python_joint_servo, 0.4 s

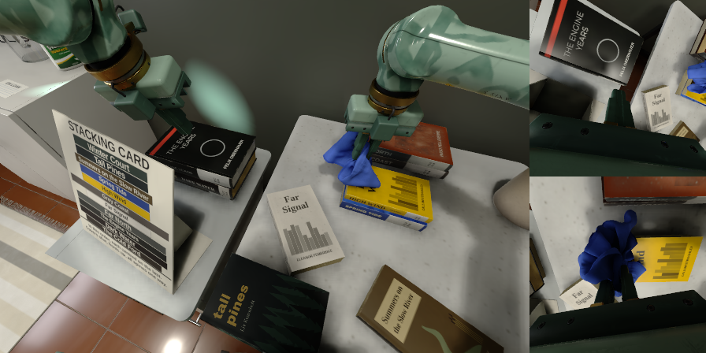R joints 111 32 -91 93 129 -111 98, 572 -143 863, 1 0 -100, -1 -100 0, 11. L joints 148 55 -118 124 123 -76 85, 507 200 945, 29 -20 -93, -5 -98 20, 0. Torso joints 169. Base. Head 9 52. Camera 222 11 1193, 61 9 -78, 15 -99 0
right.servo_j([1.944, 0.554, -1.588, 1.627, 2.247, -1.932, 1.706])
right.gripper.move(0.011)
left.servo_j([2.577, 0.959, -2.066, 2.162, 2.145, -1.334, 1.488])
left.gripper.move(0.000)
torso.move(0.169)
base.move(0.000, 0.000, 0.000)
head.move(0.150, 0.900)

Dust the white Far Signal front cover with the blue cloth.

right.servo_j([2.021, 0.386, -1.654, 1.714, 2.284, -1.844, 2.055])
right.gripper.move(0.006)
left.servo_j([2.579, 0.960, -2.069, 2.165, 2.142, -1.335, 1.499])
